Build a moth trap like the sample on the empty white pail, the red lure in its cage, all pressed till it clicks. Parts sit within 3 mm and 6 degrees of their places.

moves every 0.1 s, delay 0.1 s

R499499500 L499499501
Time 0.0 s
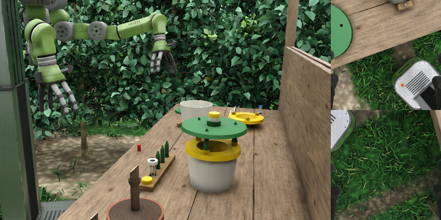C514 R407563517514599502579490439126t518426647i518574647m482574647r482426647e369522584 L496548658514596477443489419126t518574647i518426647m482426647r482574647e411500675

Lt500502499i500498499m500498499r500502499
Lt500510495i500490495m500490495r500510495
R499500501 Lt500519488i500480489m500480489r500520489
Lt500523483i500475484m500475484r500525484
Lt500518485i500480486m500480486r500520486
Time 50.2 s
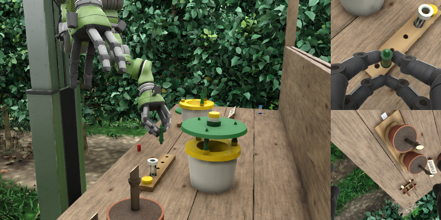C514 R463521424513593465566466433126t518426647i518574647m482574647r482426647e431504507 L494582519528577443411500455008t518512646i518488646m482494646r482504646e442527624

L505484563500492500500
L506485563500491500500
L506485562501489500500
L505485562501488500500
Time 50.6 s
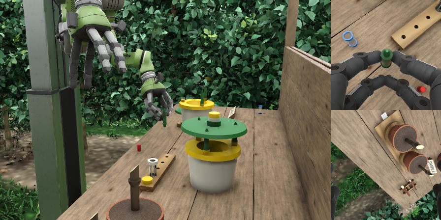C514 R463521424513593465566466433126t518426647i518574647m482574647r482426647e431504507 L497574549536577448418499443008t518512646i518488646m482494646r482504646e430525648

L505485563501488500500
L506485563501487500500
L506485563501485500500
L505485563501484499500
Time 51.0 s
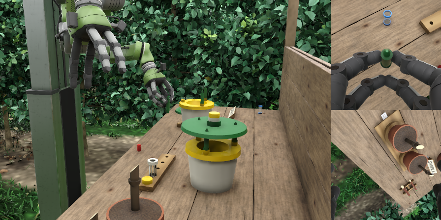C514 R463521424513593465566466433126t518426647i518574647m482574647r482426647e431504507 L499568573543578454428499431008t518512646i518488646m482494646r482504646e420521658

L505485563500483499500
L506486563500482500500
L506488561501481500500
L504492554501482500500
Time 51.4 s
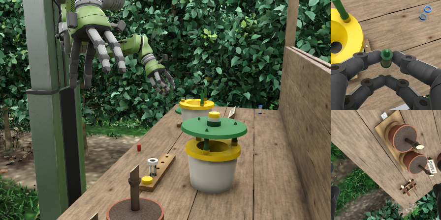C514 R463521424513593465566466433126t518426647i518574647m482574647r482426647e431504507 L501562599553578465446499416008t518512646i518488646m482494646r482504646e404520663

L504496545501484500500
L503499533501488500500
L502500522501492500500
L501500511
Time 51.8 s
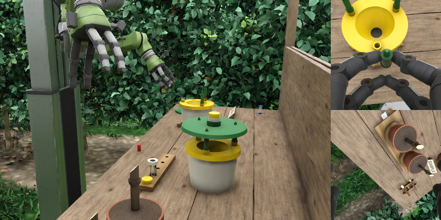C514 R462521424513593465566466433126t518426647i518574647m482574647r482426647e431504507 L503559618559578478466499406008t518512646i518488646m482494646r482504646e394520659

hold
L500500502
hold
L501500501
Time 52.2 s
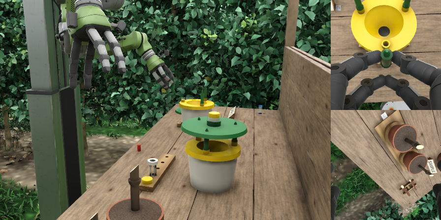C514 R463521424513593465566466433126t518426647i518574647m482574647r482426647e431504507 L503559621559578481469500405008t518512646i518488646m482494646r482504646e393520658

L506501499
L513502497
L520505495
L523507494499499499500
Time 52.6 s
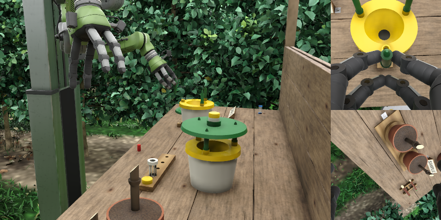C514 R462521424513593465566466433126t518426647i518574647m482574647r482426647e431504507 L507560620559578481469500405008t518512646i518488646m482494646r482504646e396522657

L520509495
L514510496
L506511499
L500512501
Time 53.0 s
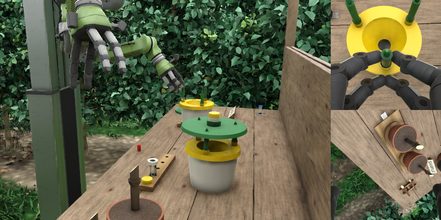C514 R463521424513593465566466433126t518426647i518574647m482574647r482426647e431504507 L515564618560578481470500405008t518512646i518488646m482494646r482504646e404526654

L499511501
L499510501
L499506501
Le502516498
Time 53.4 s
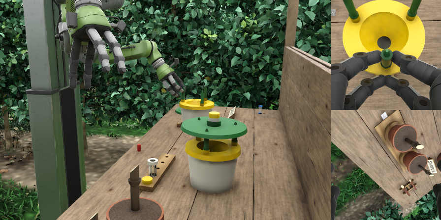C514 R462521424513593465566466433126t518426647i518574647m482574647r482426647e431504507 L515569618560578481470500405008t518512646i518489646m482494646r482504646e404527654

Le503516498
hold
Lt500479489i500532481m500531480r500469479
Lt500467479i500546464m500544462r500455461
L500501502t500462472i500550454m500548452r500451450
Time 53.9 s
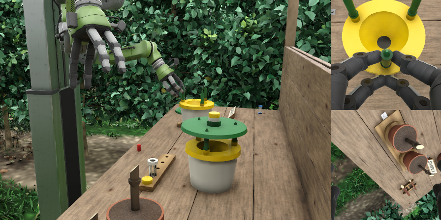C514 R463521424513593465566466433126t518426647i518574647m482574647r482426647e431504507 L515569618560577481470500405007t519512646i518489646m482494646r482504646e404528654

L500504502i500550454m500549451
L499508501
Re500499500 L498511501t500463473e500506500
L498514502t499464474
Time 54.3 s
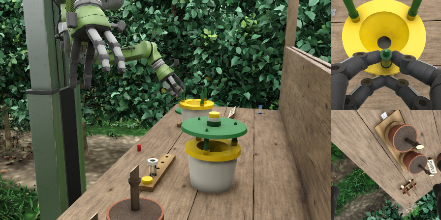C514 R462521424513593465566466433126t518426647i518574647m482574647r482426647e431503507 L515569617561577480470500405006t519511645i518489645m482495645r482503645e404529654

L498518502t499463473i500551455
L498520502
L498520503
hold
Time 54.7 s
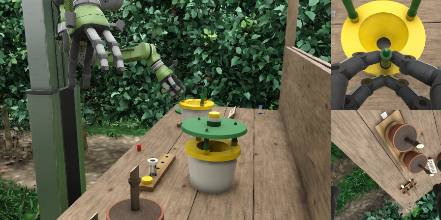C514 R462521424514593465566465433126t518426647i518574647m482574647r482426647e431503507 L515570617563575480470500405006t519511644i518489645m482495645r482503645e403530654

hold
L498515503
L499510502
L500505502
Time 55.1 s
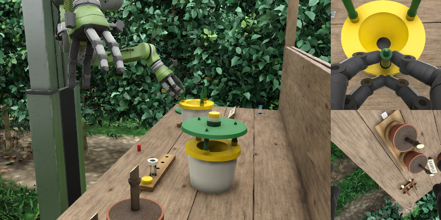C514 R462521424513593465566465433126t518426647i518574647m482574647r482426647e431504507 L515570617563575480470500405006t519511644i518489645m482495645r482503645e403530654

L501502501501501504500t500470482i500542470m500541467r500459466
L501501501t500489495i500517493m500517492r500483491
Lt500501500i500500501m500500501r500500501
L500502501i500499500m500499500r500501500
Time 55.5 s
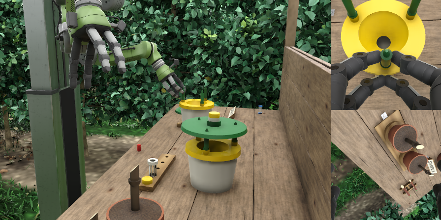C514 R462521424513593465566466433126t518426647i518574647m482574647r482426647e431504507 L515569617560577480469500405008t519512645i518488645m482494646r482504646e404530654

Lt500501499i500499500m500499499r500501499
Lt500501500i500499500m500499499r500501499
Lt500505500i500495500m500494499r500506499
Lt500509501i500493500m500489500r500513500
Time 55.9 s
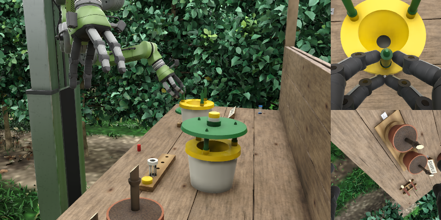C514 R463521424513593465566466433126t518426647i518574647m482574647r482426647e431503507 L515570617560578480469500405012t519514645i518486646m482491646r482507646e405530654

Lt500509501i500493500
Lt500504501i500497500
L499498501t500499501
L499492501t500497501r500502501
